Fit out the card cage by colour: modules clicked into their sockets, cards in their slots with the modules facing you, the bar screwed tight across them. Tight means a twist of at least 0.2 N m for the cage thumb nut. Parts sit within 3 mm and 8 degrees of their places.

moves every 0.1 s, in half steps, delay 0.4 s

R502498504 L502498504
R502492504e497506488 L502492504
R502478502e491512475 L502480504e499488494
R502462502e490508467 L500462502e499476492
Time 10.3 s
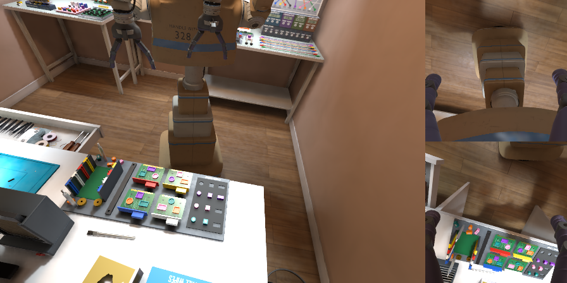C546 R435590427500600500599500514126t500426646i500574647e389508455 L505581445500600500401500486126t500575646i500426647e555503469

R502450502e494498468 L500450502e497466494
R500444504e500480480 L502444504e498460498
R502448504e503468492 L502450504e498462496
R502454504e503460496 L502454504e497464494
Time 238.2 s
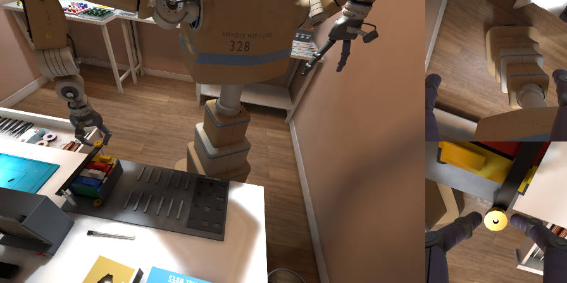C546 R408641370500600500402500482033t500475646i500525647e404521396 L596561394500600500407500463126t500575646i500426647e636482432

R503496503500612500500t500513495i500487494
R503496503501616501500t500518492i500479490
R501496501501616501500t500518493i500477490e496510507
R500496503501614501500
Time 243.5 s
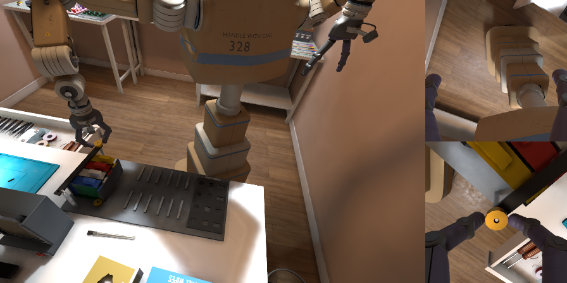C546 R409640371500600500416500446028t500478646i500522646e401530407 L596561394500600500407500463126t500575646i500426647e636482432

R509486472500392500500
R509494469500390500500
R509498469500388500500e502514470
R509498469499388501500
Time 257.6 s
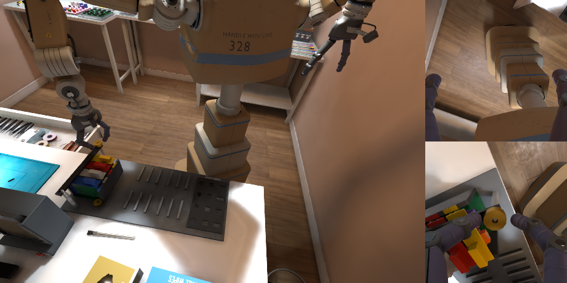C546 R409641371500600500565500576034t500475646i500525647e403523399 L596561393500600500407500463126t500575646i500426647e636482432

R501496501500618500500e496510513
R500498503500618500500
R500496503500618500500
R500496503500618500500
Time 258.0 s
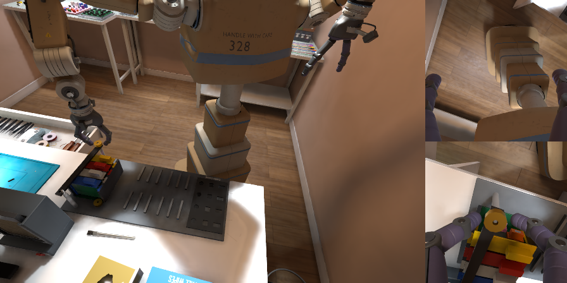C546 R409641371500600501600500501034t500475646i500525647e402525401 L596561394500600500407500463126t500575646i500426647e636482432

R501496501500616500500
R501498501500618500500
R503498503500618500500e497512508
R501496501500620500500
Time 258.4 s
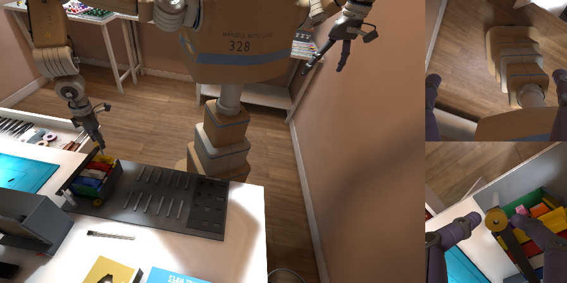C546 R409641371500600500575500434034t500475646i500525647e402526403 L596561394500600500407500463126t500575646i500426647e636482432

R500496503500618500500
R501498504500618500500
R503498503500610500500
R501496501500572500500
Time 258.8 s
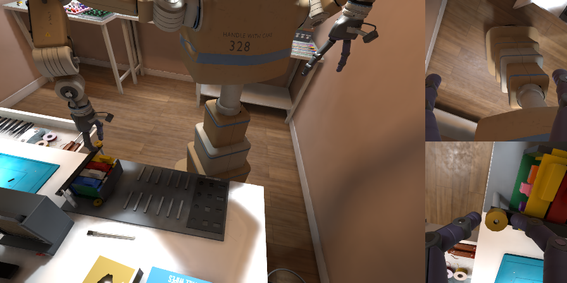C546 R409641371500600500490500401034t500475646i500525647e401527404 L596561393500600500407500463126t500575646i500426647e636482432

R501496501500528500500
hold
hold
R500496503500496500500t500504501i500494500
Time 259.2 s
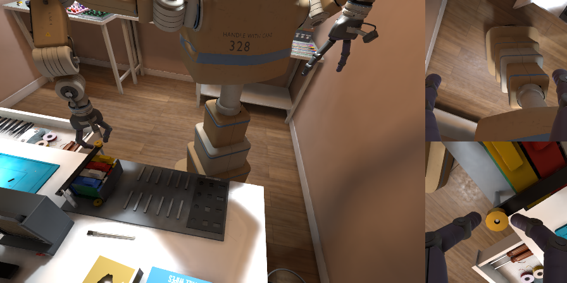C546 R409641371500600500420500440034t500475646i500525647e401529406 L596561394500600500407500463126t500575646i500426647e636482432

R500496503500490500500
R500496503499478501500t500505500i500494500
R501498501499462501500t500506500i500499500e499504504
R501498501500430500500t500506499
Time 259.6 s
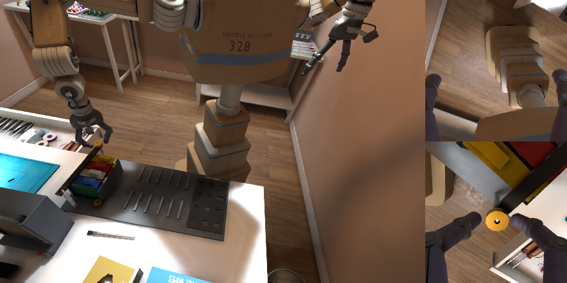C546 R409641371500600500413500450034t500475646i500525647e401529406 L596561394500600500407500463126t500575646i500426647e636482432

R501496501500396500500t500503500
R500496503500380500500t500506497i500489496
R500498503499378499500t500512495i500480492
R500498503499376499500t500517493i500474489
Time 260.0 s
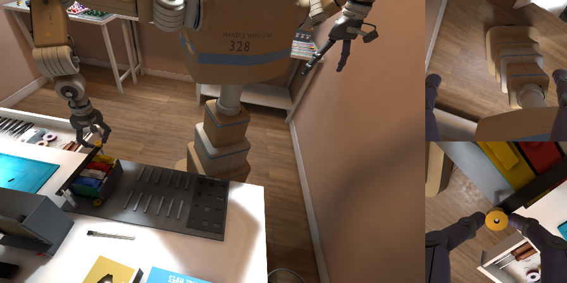C546 R409641371500600500422500438024t500480646i500521647e401529406 L596561394500600500407500463126t500575646i500426647e636482432

R500496503499374501500t500516493
R501496501499376501500i500476490e501496493
R501496501500378500500
R501496501499378499500
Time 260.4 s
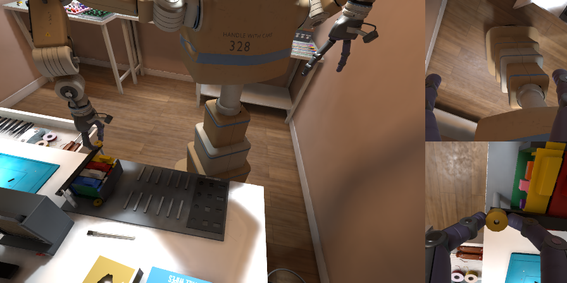C546 R409641371501600500501500400020t500482646i500519646e401527404 L596561393500600500407500463126t500575646i500426647e636482432

R501496501499376499500
R501496501499376501500
R501496501499374501500e501498493
R501496501500374500500
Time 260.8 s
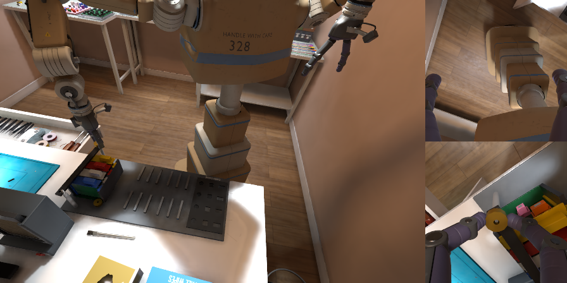C546 R409641371501600500578500438020t500482646i500518646e402526403 L596561394500600500407500463126t500575646i500426647e636482432

R501496501499374499500
R503496503499376499500
R503494503499374501500
R503496503499376501500e501498496
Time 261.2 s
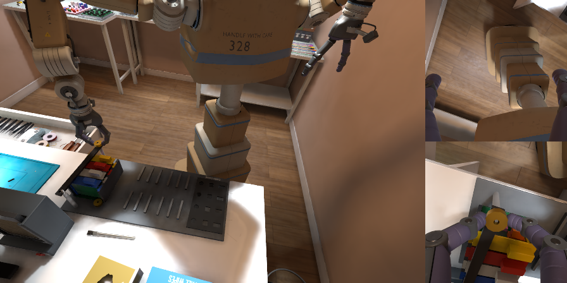C546 R408641371500600500598499521020t500482646i500518646e402524401 L596561393500600500407500463126t500575646i500426647e636482432

R503496503500376500500
R501494504499374499500
R501496504499374499500
R501496504500374500500
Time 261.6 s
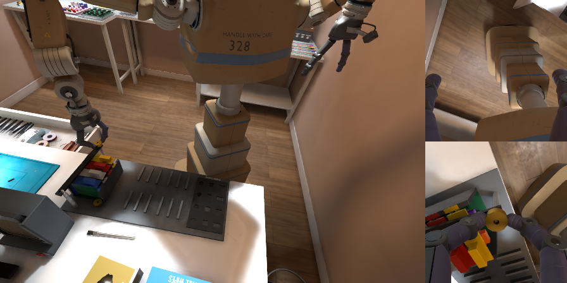C546 R408641370500600501554499584020t500482646i500518646e403523399 L596561393500600500407500463126t500575646i500426647e637482432

R501496504499374501500
R501496504499374501500e501496496
R501494504500374500500
R500496506500374500500
